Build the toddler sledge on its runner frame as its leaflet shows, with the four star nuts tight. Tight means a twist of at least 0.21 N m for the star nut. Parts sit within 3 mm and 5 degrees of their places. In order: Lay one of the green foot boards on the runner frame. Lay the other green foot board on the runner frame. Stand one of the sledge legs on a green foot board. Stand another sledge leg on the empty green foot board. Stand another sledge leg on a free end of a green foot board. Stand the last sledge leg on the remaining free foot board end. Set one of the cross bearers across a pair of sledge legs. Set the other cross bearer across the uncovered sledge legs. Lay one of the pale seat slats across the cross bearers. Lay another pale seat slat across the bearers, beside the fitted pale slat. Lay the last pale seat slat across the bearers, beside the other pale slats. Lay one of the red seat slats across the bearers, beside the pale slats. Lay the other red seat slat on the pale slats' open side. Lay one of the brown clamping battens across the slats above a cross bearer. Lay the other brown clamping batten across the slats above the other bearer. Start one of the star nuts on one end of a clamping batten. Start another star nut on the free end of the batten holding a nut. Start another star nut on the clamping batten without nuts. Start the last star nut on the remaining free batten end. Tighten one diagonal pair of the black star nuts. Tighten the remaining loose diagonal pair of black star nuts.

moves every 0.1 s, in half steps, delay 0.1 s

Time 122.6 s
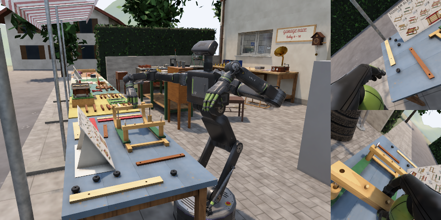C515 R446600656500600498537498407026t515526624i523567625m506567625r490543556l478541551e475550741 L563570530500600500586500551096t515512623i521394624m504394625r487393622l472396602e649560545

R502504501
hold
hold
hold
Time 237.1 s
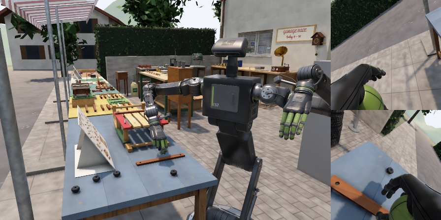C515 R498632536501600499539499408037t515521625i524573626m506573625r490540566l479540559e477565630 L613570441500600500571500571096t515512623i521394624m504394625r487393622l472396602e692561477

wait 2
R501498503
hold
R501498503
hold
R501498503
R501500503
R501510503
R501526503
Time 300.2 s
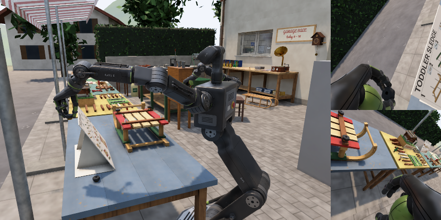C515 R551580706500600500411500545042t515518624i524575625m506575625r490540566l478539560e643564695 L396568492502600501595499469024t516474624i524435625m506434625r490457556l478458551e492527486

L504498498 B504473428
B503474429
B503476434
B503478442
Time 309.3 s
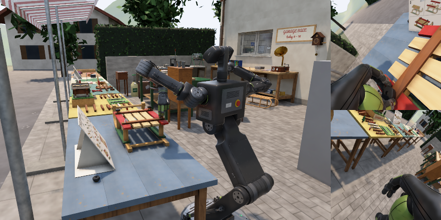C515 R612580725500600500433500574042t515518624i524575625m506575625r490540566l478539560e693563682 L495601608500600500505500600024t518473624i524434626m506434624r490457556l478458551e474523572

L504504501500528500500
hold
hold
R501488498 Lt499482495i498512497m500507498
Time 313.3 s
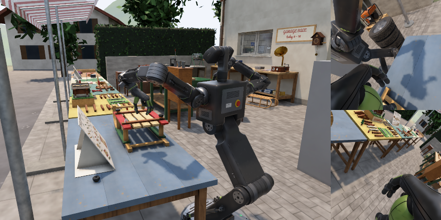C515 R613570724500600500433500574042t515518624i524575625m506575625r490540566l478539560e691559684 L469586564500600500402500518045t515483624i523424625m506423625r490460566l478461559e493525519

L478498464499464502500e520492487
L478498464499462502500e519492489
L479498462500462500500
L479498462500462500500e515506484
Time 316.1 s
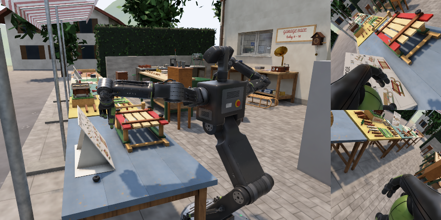C515 R613569724500600500433500574042t515518624i524575625m506575625r490540566l478539560e691559684 L437586509501600500525500403045t515483624i523424625m506423625r490460566l478461559e511544497

L480496468500464500500
L481496466499462502500
L480496465499462502500
L480498465500462500500e504504498
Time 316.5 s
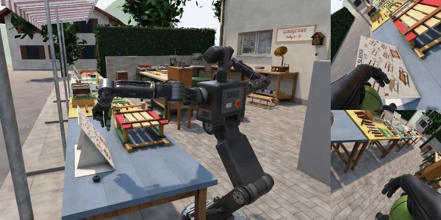C515 R613569724500600500433500574042t515518624i524575625m506575625r490540566l478539560e691559684 L432586501501600500551500414045t515483624i523424625m506423625r490460566l478461559e513543497

L479498467500462500500e502508497
L479498467500462500500
L479498467500462500500
L479500467497462501500
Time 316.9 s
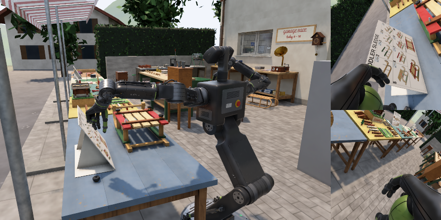C515 R613569724500600500433500574042t515518624i524575625m506575625r490540566l478539560e691559684 L428586494501600501573500432045t515483624i523424625m506423625r490460566l478461559e513544496

L480504468497462501500
L482520469500466500500
L483542472500470500500
L484572480499476502500
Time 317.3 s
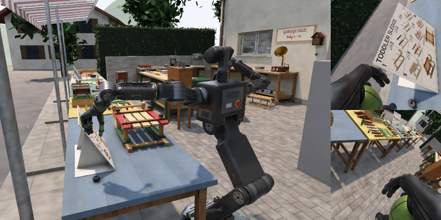C515 R613569724500600500433500574042t515518624i524575625m506575625r490540566l478539560e691559684 L423589486501600501589499454045t515483624i523424625m506423625r490460566l478461559e513544496

L492594487499484502500e507530490
L496604495500492500500e500536493
L498600499e496540495
L499562502e495528497
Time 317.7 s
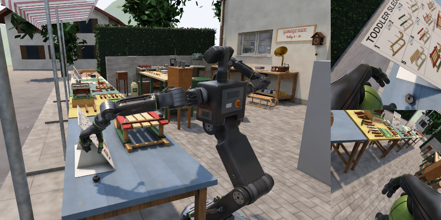C515 R613569724500600500433500574042t515518624i524575625m506575625r490540566l478539560e691559684 L422610484501600501593499463045t515483624i523424625m506423625r490460566l478461559e513550495

L501520503497500501500e501508498
hold
hold
hold
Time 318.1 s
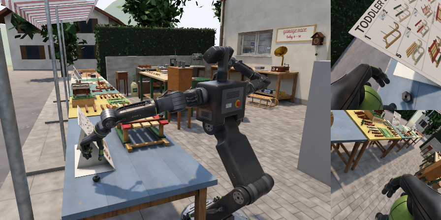C515 R613569724500600500433500574042t515518624i524575625m506575625r490540566l478539560e691559684 L422615484501600500593499463045t515483624i523424625m506423625r490460566l478461559e513554494

hold
R499502504
R498502506 L499496504
R498502506
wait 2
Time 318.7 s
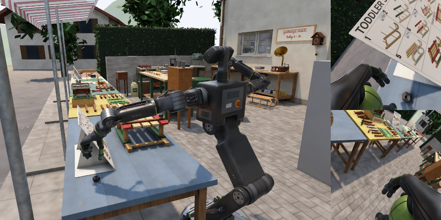C515 R612570724500600500433500574042t515518624i524575625m506575625r490540566l478539560e691559684 L422615484501600500593499463045t515483624i523424625m506423625r490460566l478461559e513553494

L501540503
L501578503
L498574503
L499548502
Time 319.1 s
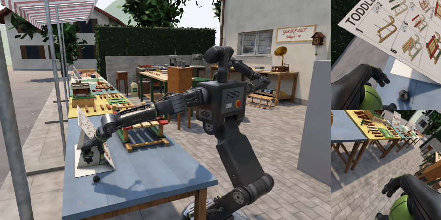C515 R613570725500600500433500574042t515518624i524575625m506575625r490540566l478539560e691559684 L422623484501600501593499463045t515483624i523424625m506423625r490460566l478461559e512558494

R499500504 L501522503
L501504503
hold
L501496503
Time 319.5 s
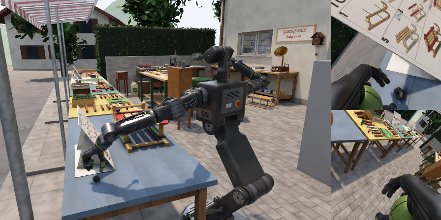C515 R612570725500600500433500574042t515518624i524575625m506575625r490540566l478539560e691559684 L421630484501600500593500463045t515483624i523424625m506423625r490460566l478461559e512562494

L501500503
L499510504
L498524511
L497540515501502498500
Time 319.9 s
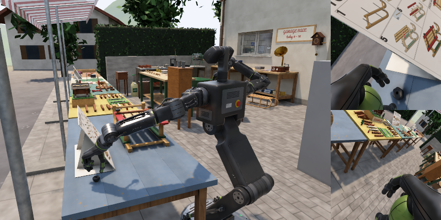C515 R612570725500600500433500574042t515518624i524575625m506575625r490540566l478539560e691559684 L421632485501600500593500463045t515483624i523424625m506423625r490460566l478461559e512562494

L497548515
L499542509500502500500
L499528504e491512503
L501514503
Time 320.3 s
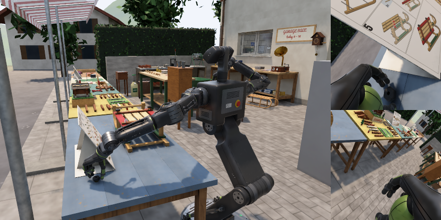C515 R612570725500600500433500574042t515518624i524575625m506575625r490540566l478539560e691559684 L421641487501600501592499461045t515483624i523424625m506423625r490460566l478461559e510568495

L502502504498500499500
hold
hold
Lt500495500i500505500m500504500
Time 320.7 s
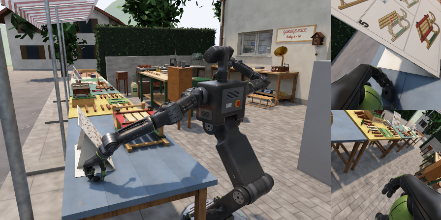C515 R612570725500600500433500574042t515518624i524575625m506575625r490540566l478539560e691559684 L421642487502600501592499461045t515483624i523424625m506423625r490460566l478461559e509568495

L499498502
Li500505500m500504500
Lt500497500i500504500m500504500
Lt500497500i500504500m500504500
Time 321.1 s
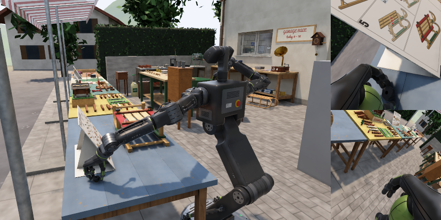C515 R612570725500600500433500574042t515518624i524575625m506575625r490540566l478539560e691559684 L421642487502600501592499461035t515478624i523429625m506427625r490460566l478461559e509568495

Lt500497500i500504500m500504500
Lt500497500i500505500m500504500
Lt500496500i500505500m500504500
Lt500501500i500499500m500504500
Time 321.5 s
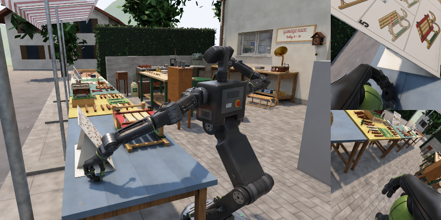C515 R612570725500600500433500574042t515518624i524575625m506575625r490540566l478539560e691559684 L421642487502600501592499461029t515476624i524434626m506432625r490460566l478461559e509568495

Lt500494499i500503499m500502499
Lt501481495i499508497m500507497r500500497l501500498
Lt502472491i498513496m500510495
L502496501m500511495r500500497l501500497
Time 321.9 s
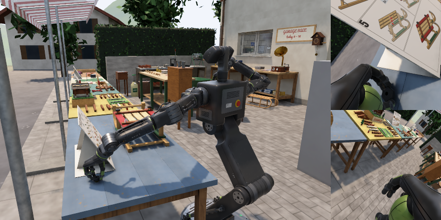C515 R612570725500600500433500574042t515518624i524575625m506575625r490540566l478539560e691559684 L421642487502600501592499461026t515474624i524435625m506433625r490460565l479461558e509568495

L501482503t503474491i498514496m500513495r500500497
L501464503l501500498
L501440503t503473491r500500497l500500498
L499416502m499514495l500500498
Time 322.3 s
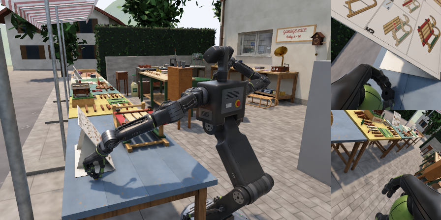C515 R612570725500600500433500574042t515518624i524575625m506575625r490540566l478539560e691559684 L421637487502600500592499461025t515474624i524435625m507433625r490460561l479460556e510566495

L498400503t503472490i498515495r500499497l500500498
L499394504r500499497l500499498
L501392506t504470489m499514494l500499498
L499390504r500499498e510450507
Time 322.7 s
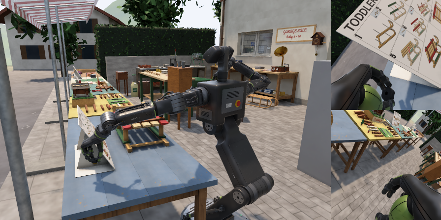C515 R612570725500600500433500574042t515518624i524575625m506575625r490540566l478539560e691559684 L421617487502600500592499462024t515474624i525436625m506433625r490459558l479460553e512556494

L499390504502502501500e503450509
L498394506t504471489r500499499l500499499
L501406510
L503422521
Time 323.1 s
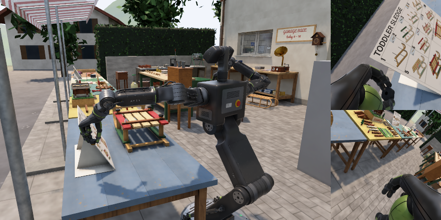C515 R612570725500600500433500574042t515518624i524575625m506575625r490540566l478539560e691559684 L421594487501600501592499461024t516473624i525435625m506433625r490458557l478459551e513545496

L508448543
L512474570500502500500
L514490591500504500500e534464503
L517496602500504500500e529460507
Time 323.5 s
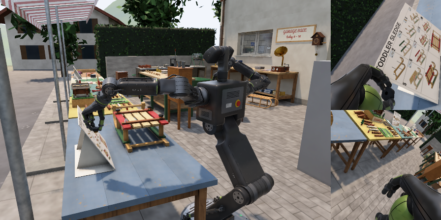C515 R612570725500600500433500574042t515518624i524575625m506575625r490540566l478539560e691559684 L423585497501600500592499460024t516473624i525435625m506433625r490458556l478458551e517538497

L518498607
L518498607500504500500
L518498607
L516498606500504500500
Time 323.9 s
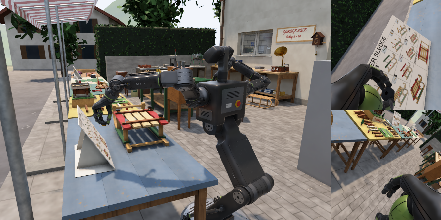C515 R612570725500600500433500574042t515518624i524575625m506575625r490540566l478539560e691559684 L428585520502600500591498458024t516473624i525435625m506433625r490458556l478458551e522530499

L516498606e498458525
L518500607503504499500e492468523
L519500606503504499500e486490510
L519500606501504498500e478510500
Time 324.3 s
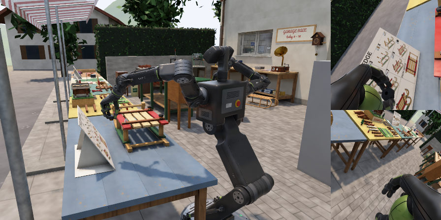C515 R612570725500600500433500574042t515518624i524575625m506575625r490540566l478539560e691559684 L432585542502600500590498456024t516473624i525435625m506433625r490458556l478458551e521521504

L517500605500504500500e471506507
L517500605500504500500e468492520
L519500606501504498500e460494521
L519500606e456494526
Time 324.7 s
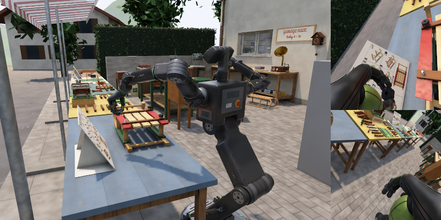C515 R612570725500600500433500574042t515518624i524575625m506575625r490540566l478539560e691559684 L436585564502600499588498453024t516473624i525435625m506433625r490458556l478458551e516521506

L518500600503502499500
L516500589502504501500
L512506565
L507514540
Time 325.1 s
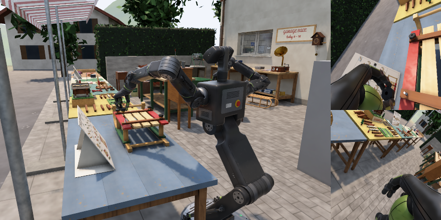C515 R612570725500600500433500574042t515518624i524575625m506575625r490540566l478539560e691559684 L440585584502600500587498451024t516473624i525435625m506433625r490458556l478458551e507519513

L502526518501500498500
L499536504
L499538497
L499532497
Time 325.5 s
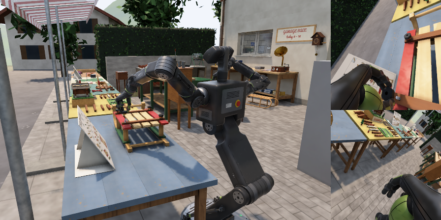C515 R612570725500600500433500574042t515518624i524575625m506575625r490540566l478539560e691559684 L441592588503600500587498451024t516473624i525435625m506433625r490458556l478458551e502518516

L500518500
hold
Lt502471490i497516495r499499499
hold
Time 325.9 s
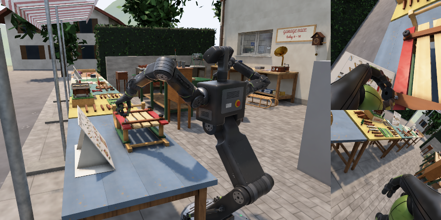C515 R612570725500600500433500574042t515518624i524575625m506575625r490540566l478539560e691559684 L441595588503600500587498451024t516473624i525435625m506433625r490458556l478458551e501519517

hold
hold
L499500497
hold
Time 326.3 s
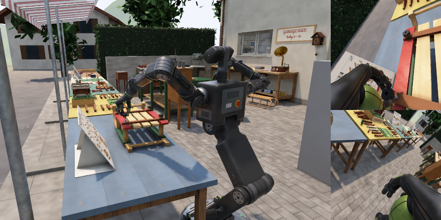C515 R612570725500600500433500574042t515518624i524575625m506575625r490540566l478539560e691559684 L441595588503600500587498451024t515473624i525436625m506433625r489457556l478458551e501519517

hold
hold
L500508500
L502516501501500503500
L502518501
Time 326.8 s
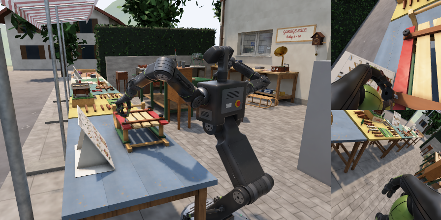C515 R612570725500600500433500574042t515518624i524575625m506575625r490540566l478539560e691559684 L441596588502600500587498451024t515473624i525436625m506433625r489457556l478458551e501519517

L502514501
L502512501
L501510498
L501506498
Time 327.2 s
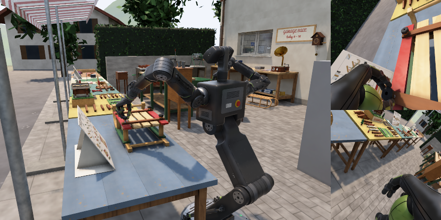C515 R612570725500600500433500574042t515518624i524575625m506575625r490540566l478539560e691559684 L441599588501600501587499451024t515473624i525436625m506433625r489457556l478458551e500520517

hold
hold
hold
L500504500t504471489i496516494
L500508500
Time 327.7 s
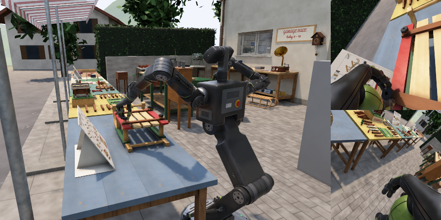C515 R612570725500600500433500574042t515518624i524575625m506575625r490540566l478539560e691559684 L441600588501600501587499451024t515473624i525436625m506433625r489457556l478458551e500520517

L500510500
L500510500500504500500
L500506500500524500500
L499502497498546499500e497538472
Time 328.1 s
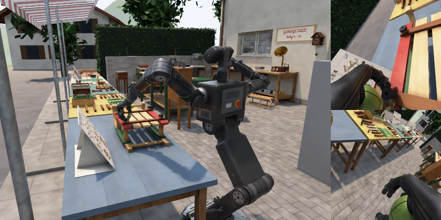C515 R612570725500600500433500574042t515518624i524575625m506575625r490540566l478539560e691559684 L441602588501600501586499449024t516473624i523435625m506434625r489457556l478458551e499521517

L499502494498560499500e492580450
L501504496501566498500e485602450
L502504497501570498500t500472490
L502504497498578499500
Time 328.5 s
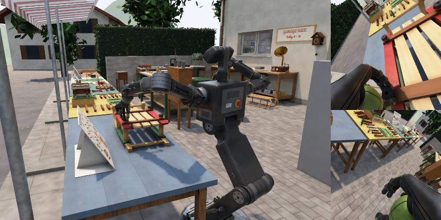C515 R612570725500600500433500574042t515518624i524575625m506575625r490540566l478539560e691559684 L441602588502600501555500417024t518473624i523434625m506434624r489457556l478458551e497535509

L502504497498586499500
L502506497498592499500t499472490
L503506495498596499500
L503504495498596499500
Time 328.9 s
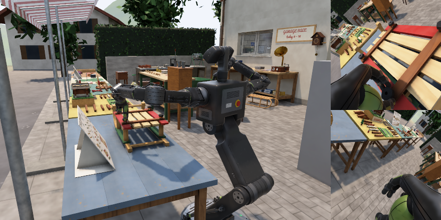C515 R612570725500600500433500574042t515518624i524575625m506575625r490540566l478539560e691559684 L441602588501600499495499400024t517473624i523435625m505434625r489457556l478458551e489550510

L502506497498596499500
L502506497498596499500
L504506498498594499500
L504506498498570499500
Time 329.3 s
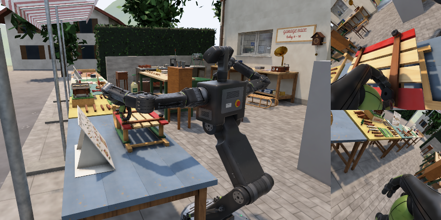C515 R612570725500600500433500574042t515518624i524575625m506575625r490540566l478539560e691559684 L441602588500600499431499427024t515473624i522436625m505434624r489457556l478458551e477562522

L504506498498542499500
L504506498498528499500t502470489i499514495m500513495
L504506498498526499500
L504506498498524499500
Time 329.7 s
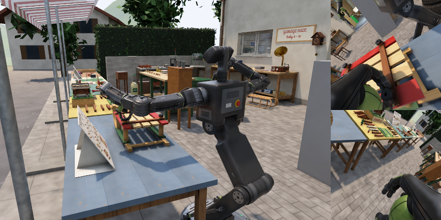C515 R612570725500600500433500574042t515518624i524575625m506575625r490540566l478539560e691559684 L441602587499600499412499452024t514474624i523437625m505434624r489457556l478458551e472568531

L506506499498524499500e489498517
L504506501498526499500e492486512
L504506501498524499500t505469489m500512496e495478508
L504506498498514499500
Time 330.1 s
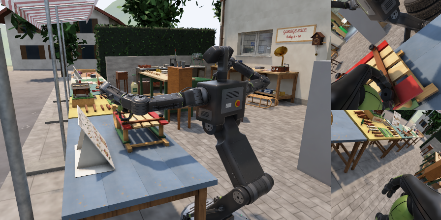C515 R612570725500600500433500574042t515518624i524575625m506575625r490540566l478539560e691559684 L441601587499600499405499469024t513475624i523437624m505435624r489457556l478458551e470567535

hold
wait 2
Lt503476493i499509497m500509497
Lt501492498i500503499m500503499
Lt500501500i500499500m500499500
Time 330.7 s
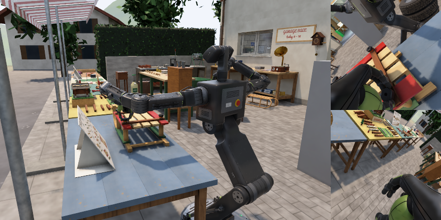C515 R612570725500600500433500574042t515518624i524575625m506575625r490540566l478539560e691559684 L441601587499600498404498473024t514475624i523437624m505435624r489457556l478458551e469566536

Lt500503500i500497500m500497500
Lt500504500i500495500m500495500
Lt501506500i500491501m500491501r500502504l501502502
Lt501504500i500492501m501493501r500501504l501502505
